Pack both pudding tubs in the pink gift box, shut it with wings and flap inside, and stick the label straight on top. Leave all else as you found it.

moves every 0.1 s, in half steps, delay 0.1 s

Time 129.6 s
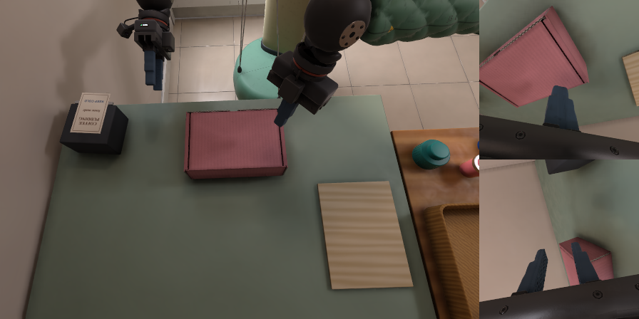C571 R448623344498534406501594534036e457638518 L520617316474593473572500431000e649586379

R405506545500502500500e431480536
R405506545500504500500
R407508545
R405508545500504500500e429468540
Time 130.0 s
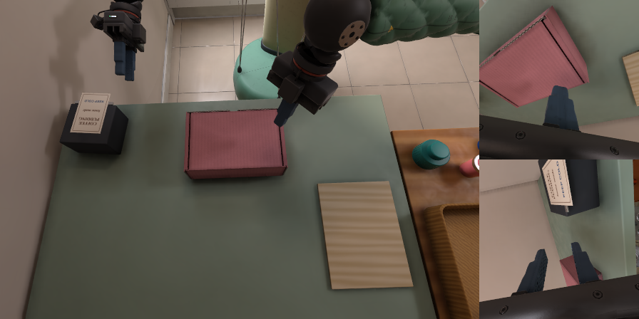C571 R428625353496534406502594534036e442634528 L520617316474593473572500431000e649586379

R405508545e435468536
R413506541500502500500
R443502526
R480498511
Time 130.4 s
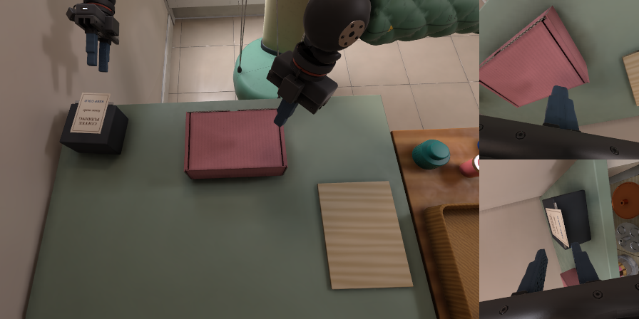C571 R409627362495534406502594534036e428627538 L520617317474593473572500431000e649586379

hold
hold
hold
hold
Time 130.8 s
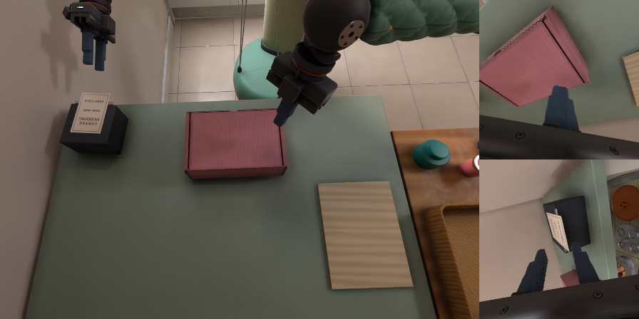C571 R406627363494534406502594534036e426625539 L520617316474593473572500431000e649586379

R502498502
hold
R502498502
R502498502
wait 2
R499512462
R496526428
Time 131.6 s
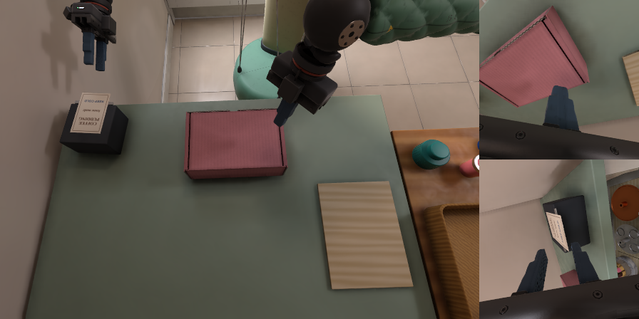C571 R406627363494534406502594534036e426625539 L520617316474593473572500431000e649586379

R496526422e507506412
R496518446
R499508468
R498502486500500502464
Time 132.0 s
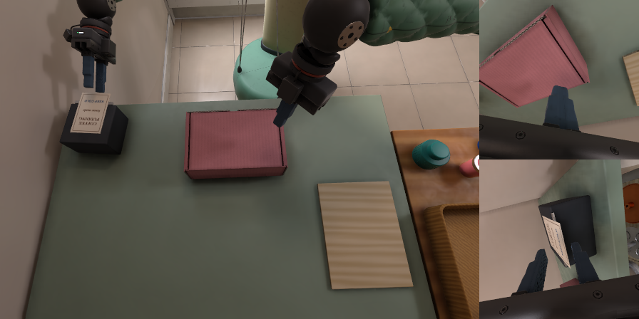C571 R406633349494534406503594534036e427626525 L519617316474593473572500431000e649585379

R500498496
R500498498
hold
hold
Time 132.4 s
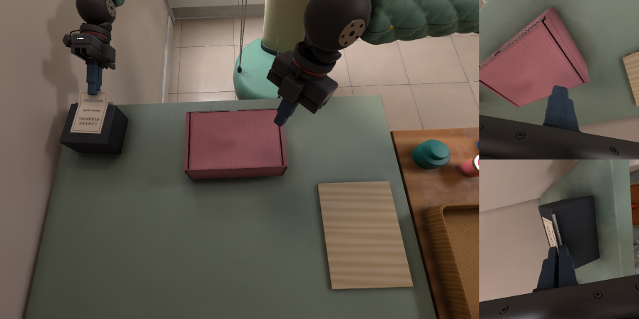C571 R405633346494534406502594534000e427626523 L520616317474593473572500431000e649585379

hold
hold
hold
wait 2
R500500500
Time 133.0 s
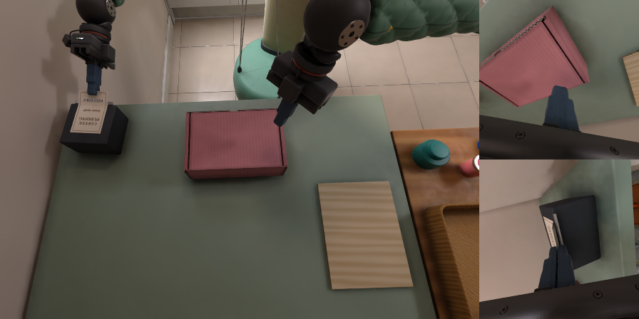C571 R405633346494534406502594534000e427626523 L520617317474593473572500431000e649585379

R500490498
R500474494
R500456488
R501446482e497498464
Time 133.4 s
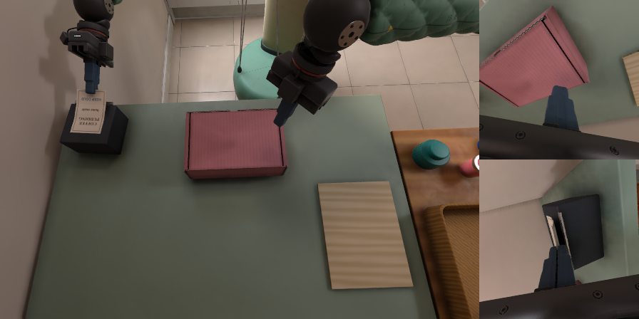C571 R405630346494534406502594534000e426626522 L520617316474593473572500431000e649586379

R500442486
R500440492
R500440496
R500442498
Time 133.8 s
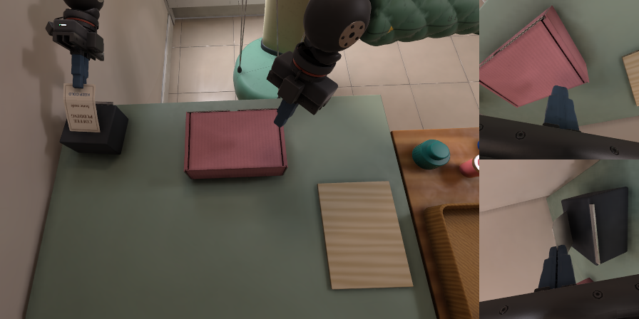C571 R405619342494534406502594534000e425625518 L520617316474593473572500431000e649586379

R498462498
hold
R500498502
hold
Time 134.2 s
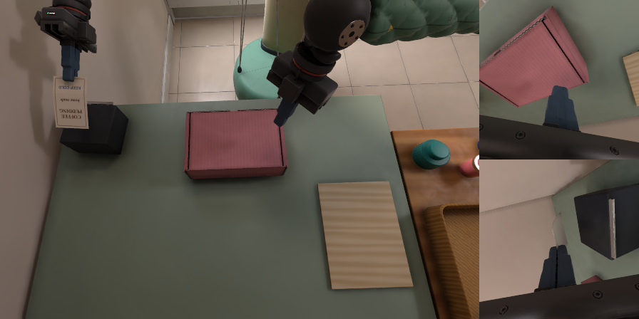C571 R405613342494534406502594534000e423624515 L520617316474593473572500431000e649586379

hold
hold
hold
hold
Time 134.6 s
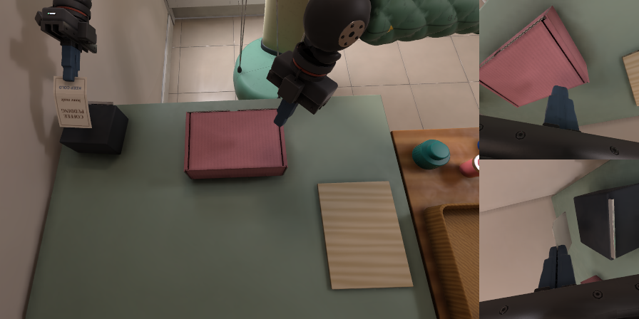C571 R405613342494534406502594534000e423624516 L520616316474593473572500431000e649586379

hold
R544498493e537516475
R593496483500498500500e567530464
R621496478e581534456
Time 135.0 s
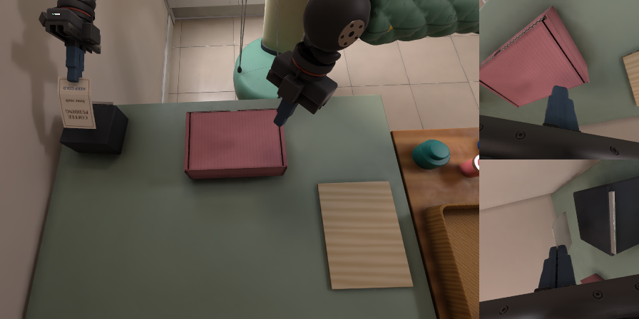C571 R408613341494534406502594534000e425625515 L520616316474593473572500431000e649586379

R619494478498498500500e577530458
R619498476500496500500e577526458
R611498477500496500500e575522458
R611496479e575518460
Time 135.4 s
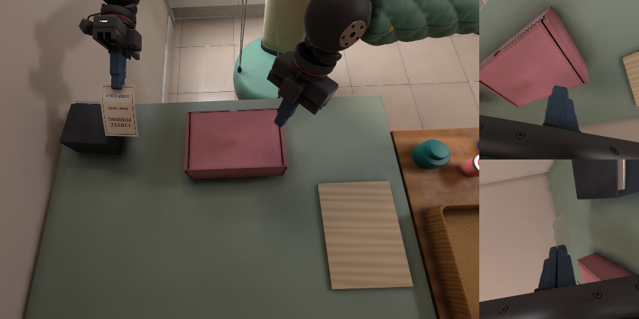C571 R435612335497534406501594534000e443632508 L520617316474593473572500431000e649586379

R611498479500496498500e577516462
R611496479e577512462
R615498480500496500500e579510462
R613498479e579508464
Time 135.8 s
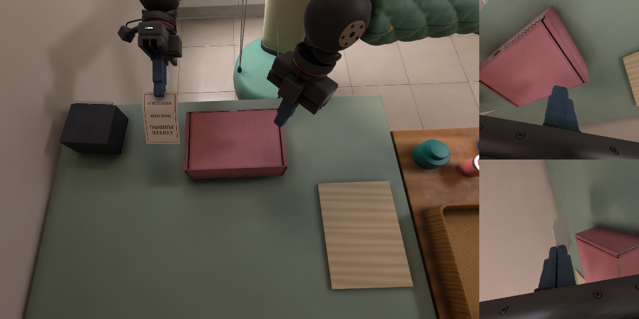C571 R459612330499534406501594534000e459636502 L520617316474593473572500431000e649585379

R609498479500496500500e577506464
R607498479e575502466
R599500481498498500500e571500468
R583506485498498500500e559498476
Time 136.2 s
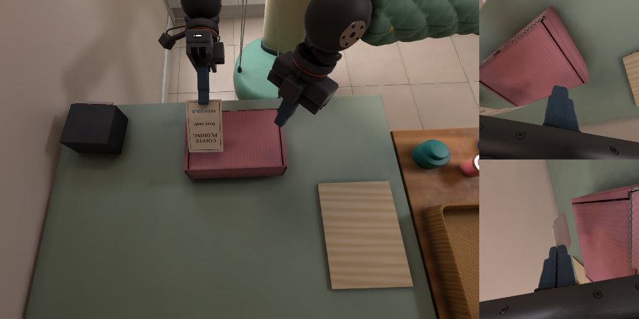C571 R483613325501535406500594535000e477638496 L520617316474593473572500431000e649586379

R566514490e547498481
R540520495500498500500e528498489
R522524499e516498492
R506516502e504498492
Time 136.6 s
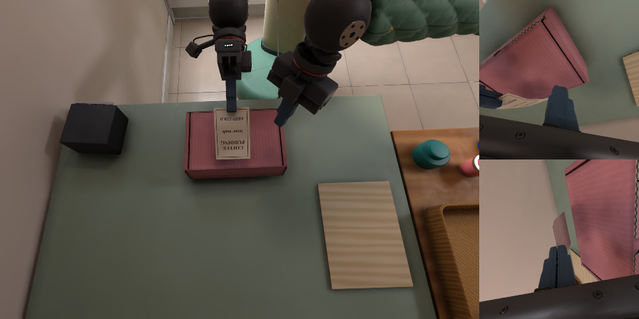C571 R495617323502534406499594534000e487638494 L520617316474593473572500431000e649586379

Re500498490
hold
hold
hold
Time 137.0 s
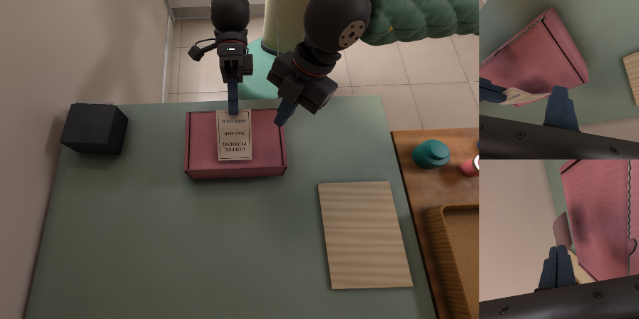C571 R496618323502534406499594534000e488638495 L520617316474593473572500431000e649586379

hold
hold
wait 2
R498518506 L458512485
R498538508 L417526467
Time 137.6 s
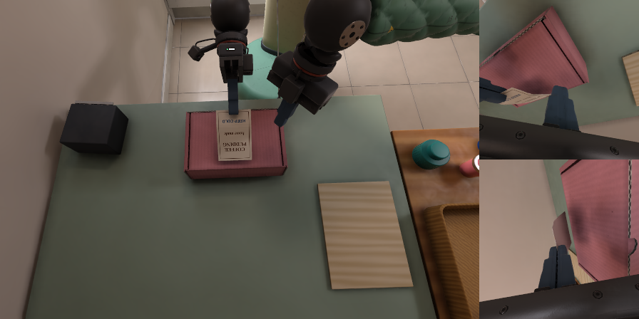C571 R496618323502534406499594534000e488638495 L519617316474593473572500431000e649586379

R496544512 L395534459
R496536516 L397536459500498500500
R499532518 L421538470
R502526516e506502508 L451540482
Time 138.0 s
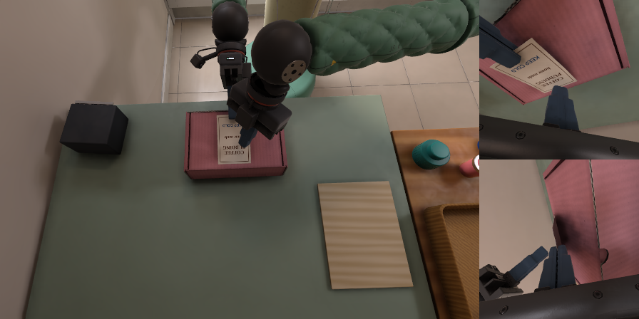C571 R495628325502534406499594534000e487639499 L499625307475593473573500431000e629590375

R504512512 L478540493
L494534500
L500524502
R498498502500500500515 L498516502
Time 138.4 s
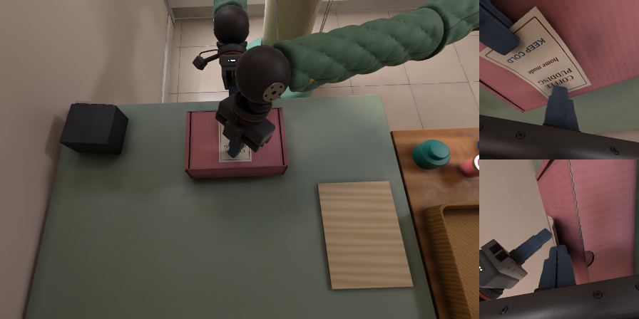C571 R496631326502534406499594534000e489640502 L495633305474593473573500431000e622592375

R498494502 L498508502
R498492502
R498492502 L498512502
L498514502
